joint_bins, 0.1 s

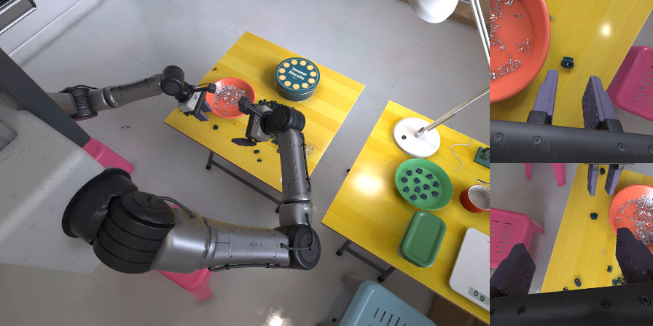R joints 29 41 -36 104 96 -78 -79, 448 -153 762, -16 77 -61, 91 35 20, 94. L joints 28 21 -48 100 47 -74 158, 476 33 651, 15 -48 -87, -95 -32 1, 31. Torso joints 207. Base. Camera 62 -438 1525, 34 25 -91, 55 -83 -2

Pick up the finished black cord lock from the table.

128 128 128 128 128 128 128 255 128 124 126 123 127 134 125 84 128 128 128 128
